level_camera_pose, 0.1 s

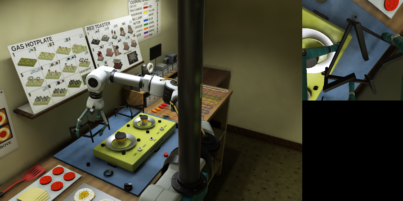R -292 751 1183, -14 99 7, -84 -16 51, 122, tips 0 -37 198, 73 38 201, -73 39 201. Base. Camera 914, 0 44 90, 100 1 0
R427688546486599507416484551122t500500500i500500500m500500500 B500500500

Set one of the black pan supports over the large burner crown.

R443687547486599508417484554107t500501500i474498503m525499503
